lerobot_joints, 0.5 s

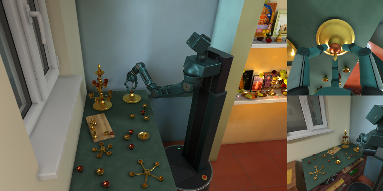R joints 71 52 85 20 -100 159, 297 -512 106, 1 0 -100, -77 64 -1, 47, tips 0 -32 152, 27 16 152, -28 16 152. Torso joints 480. Base. Camera 980 967 1019, -41 -75 -51, -89 46 3
{"j1.pos": 71.0, "j2.pos": 51.6, "j3.pos": 85.3, "j4.pos": 20.4, "j5.pos": -100.5, "j6.pos": 159.1, "grip.pos": 32, "thumb_x.pos": 0.0, "thumb_y.pos": -32.2, "thumb_z.pos": 152.1, "index_x.pos": 27.4, "index_y.pos": 15.8, "index_z.pos": 152.4, "middle_x.pos": -27.8, "middle_y.pos": 16.1, "middle_z.pos": 152.3, "t1.pos": 480.0, "forward.pos": 0.0, "left.pos": 0.0, "turn_left.pos": 0.0}

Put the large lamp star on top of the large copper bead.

{"j1.pos": 66.2, "j2.pos": 59.5, "j3.pos": 86.2, "j4.pos": 20.9, "j5.pos": -108.7, "j6.pos": 162.4, "grip.pos": 25, "thumb_x.pos": 0.0, "thumb_y.pos": -29.2, "thumb_z.pos": 151.6, "index_x.pos": 24.4, "index_y.pos": 14.3, "index_z.pos": 151.9, "middle_x.pos": -24.3, "middle_y.pos": 13.7, "middle_z.pos": 151.2, "t1.pos": 480.0, "forward.pos": 0.0, "left.pos": 0.0, "turn_left.pos": 0.0}
